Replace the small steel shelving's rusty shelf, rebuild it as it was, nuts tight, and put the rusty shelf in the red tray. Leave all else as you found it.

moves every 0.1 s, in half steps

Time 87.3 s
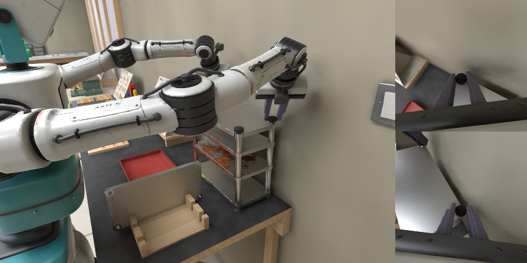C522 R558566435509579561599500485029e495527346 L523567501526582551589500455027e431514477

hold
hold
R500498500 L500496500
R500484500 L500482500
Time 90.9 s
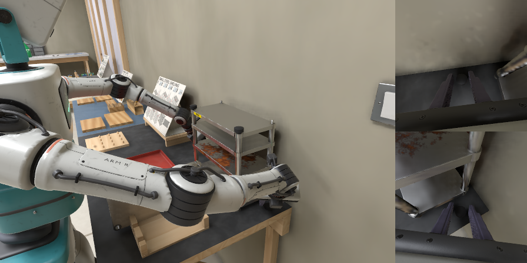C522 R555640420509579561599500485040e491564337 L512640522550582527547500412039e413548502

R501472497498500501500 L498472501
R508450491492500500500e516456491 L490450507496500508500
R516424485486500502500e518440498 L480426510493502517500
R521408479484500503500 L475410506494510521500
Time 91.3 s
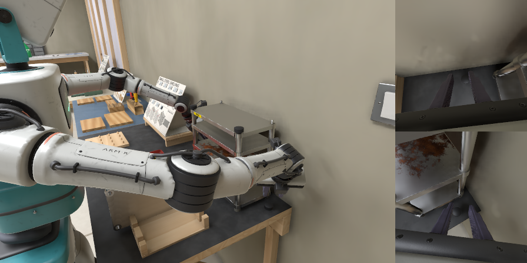C522 R558627417508583555599500485040e494556334 L509627524544587524546501411039e411541505

R519406479485502505500 L473408500501522523500
R515404481485516513500 L474408496512544526500
R510402484488534521500 L476410489519566528500e489446504
R506402486488552529500 L476414484522578529500
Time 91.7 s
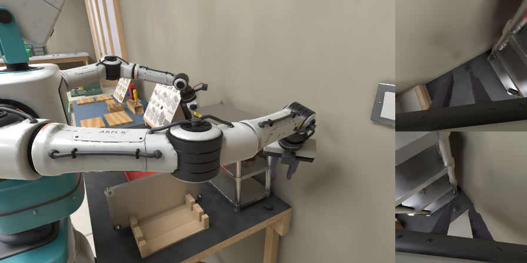C522 R561605413507589545594509467040e496543336 L503607522535592518508516402039e407529507

R500402485489564533500e501432523 L478416477522580529500e498476501
R494404487490572535500 L481420472521580527500e500462494
R487408492490576535500 L483422472518582526500e504450486
R479418494489578533500 L483424466518584524500
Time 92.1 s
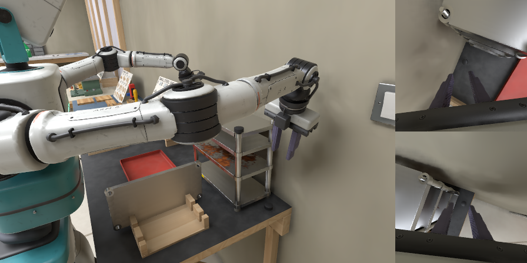C522 R559584411506594535557526422040e496529341 L499589516526596514445526421039e406520506

R475424499491580530500 L484430461515584522500
R469432501490582528500 L486432460515584521500
R465440502489582526500 L489434457513584521500
R460450506489582524500e487458519 L490440453510586520500e518470476
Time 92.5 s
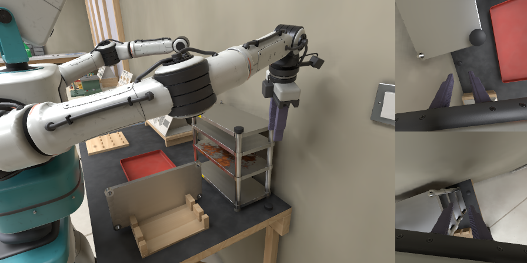C522 R552569411504597524494524403040e494519345 L496574507518598509406520474039e408515503

R457456509491584524500 L489446451510586518500e516470478
R453462510489586520500 L489450451509586516500e514476479
R449470512489584518500 L492456448507586515500
R449478512490584516500 L493464450505586515500
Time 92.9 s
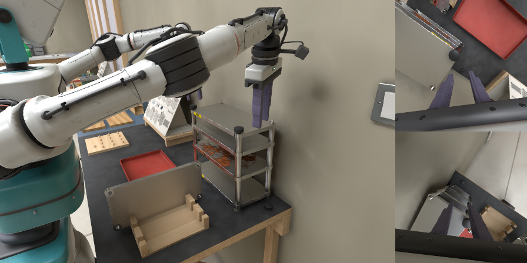C522 R541562414502599514434512426040e491511348 L494563496511599505408508539039e412509498

R448484514490586514500 L493470450503588516500
R450494514489588512500e488478514 L495480451502588514500e522492476
R452500515488586510500 L495492458499586511500e519496481
R462510512488586508500 L496508468497584511500e516506485
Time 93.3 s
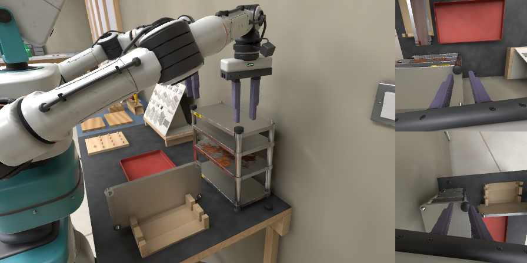C522 R530561417501600504402502482040e489507352 L492560486504600501452501588039e416508493

R473516506489580505500 L497522476497576509500
R486512502492550502500 L499518490497544505500
L499506496499514503500
R498500501500502500500 L500500500500502500500
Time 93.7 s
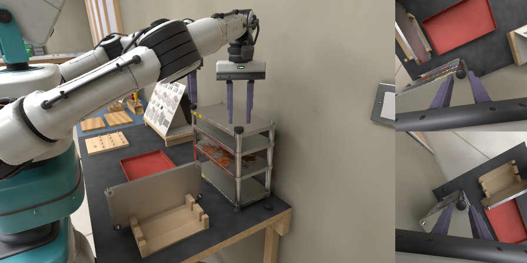C522 R528562417500600500401500513040e488507355 L492562483500600499479501598039e419510492

hold
hold
L500500500
hold
R500508500 L500508500
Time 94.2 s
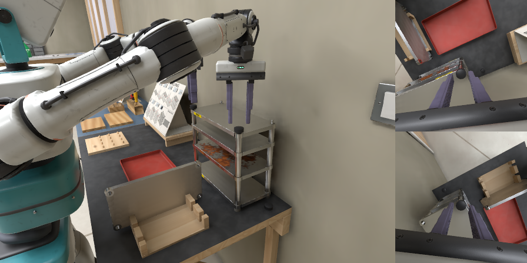C522 R527563417500600500401500513040e488507355 L492563483500600500479500598039e419510492

R500522500 L500522500
R500532500 L500530500
R500532500 L500532500
R500524500 L500524500
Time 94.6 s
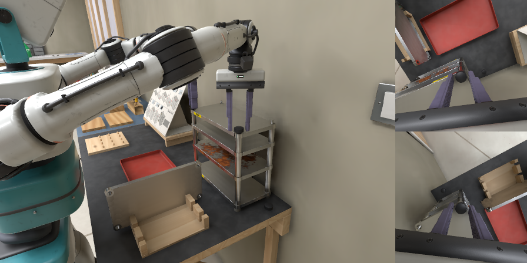C522 R527569417500600500401500513040e489509353 L492569483500600500479500598039e418513494

hold
L500502500
R500500500502500499460 L500500500500500500461
hold
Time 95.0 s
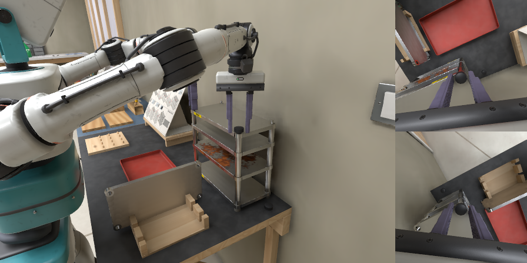C522 R527570417500600500401500513040e490510352 L492570483500600500478500598039e418513494

hold
hold
hold
hold
